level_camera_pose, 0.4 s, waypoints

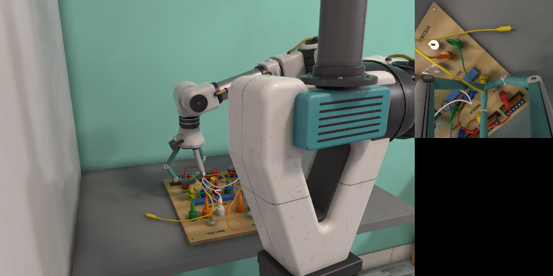R -53 470 918, 0 100 0, -50 0 87, 0, tips 0 -5 167, 6 4 167, -6 4 167. Base. Camera 516, 0 31 95, 100 1 0
R487617480500600500450500587000t500500500i500500500m500500500 B500500500

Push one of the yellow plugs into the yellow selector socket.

R488620479500600500450500587005t500512492i484491489m516491489
